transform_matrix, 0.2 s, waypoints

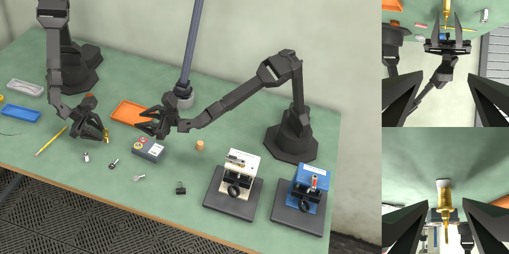R 328 -193 33, -15 74 -66, -98 -19 0, 38. L 316 -48 157, 9 -97 -23, 100 9 1, 50. Camera 1203 338 1106, -69 -16 -71, -32 94 9
right matrix: 0.124 -0.981 -0.148 0.328 -0.644 -0.193 0.740 -0.193 -0.755 0.004 -0.656 0.033; gripper: 0.038
left matrix: -0.013 0.996 0.088 0.316 0.229 0.089 -0.969 -0.048 -0.973 0.007 -0.230 0.157; gripper: 0.050

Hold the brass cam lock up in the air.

right matrix: 0.129 -0.982 -0.137 0.326 -0.646 -0.188 0.740 -0.183 -0.752 -0.007 -0.659 0.024
left matrix: -0.013 0.996 0.088 0.316 0.231 0.089 -0.969 -0.048 -0.973 0.007 -0.232 0.157
